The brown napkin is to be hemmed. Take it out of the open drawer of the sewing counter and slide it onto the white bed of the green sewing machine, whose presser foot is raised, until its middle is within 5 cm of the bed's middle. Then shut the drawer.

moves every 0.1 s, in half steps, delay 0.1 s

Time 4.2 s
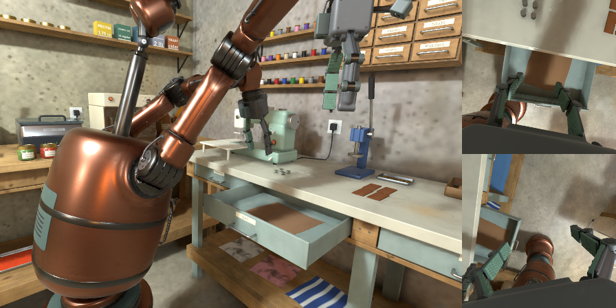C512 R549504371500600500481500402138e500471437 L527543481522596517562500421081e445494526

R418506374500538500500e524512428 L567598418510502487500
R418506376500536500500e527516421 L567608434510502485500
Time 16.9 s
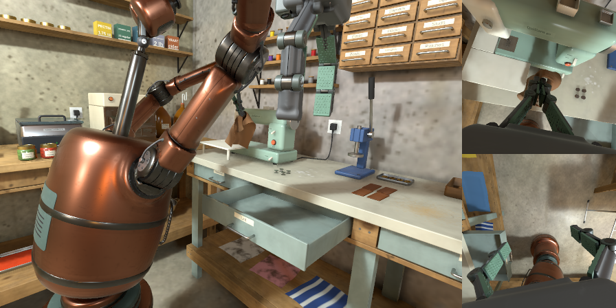C512 R525506334500600500447500415138e505475414 L513516591536588530564500423002e410496580

L447548608500498500500
L446558600
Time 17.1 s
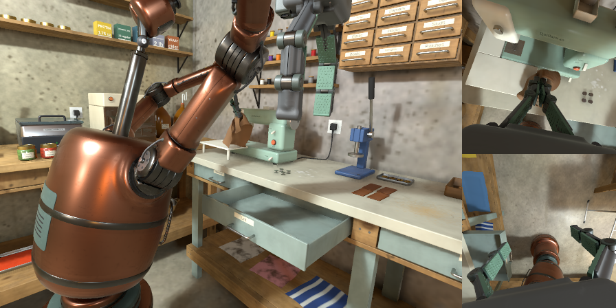C512 R525506334500600500447500415138e505475414 L509519600536588530565500424002e405498584

L445564592
L445568583e431540545
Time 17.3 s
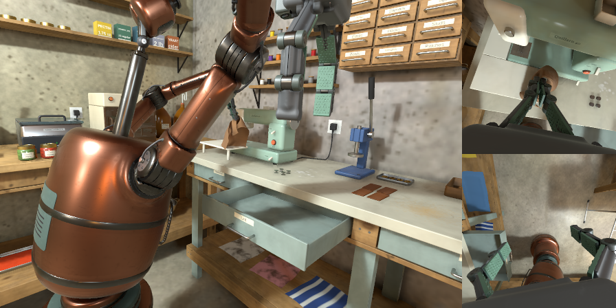C512 R525506334500600500447500415138e505475414 L505524608536588530565500424002e401501588

L445570577e432536539
L446572575e433536535
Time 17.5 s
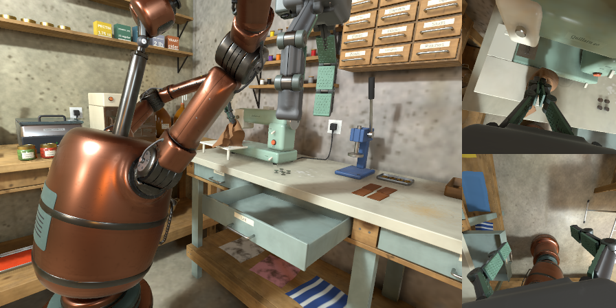C512 R525506334500600500447500415138e505475414 L501529615536588531565500424002e396504592

L446570573500500500500e435534532
L446568572
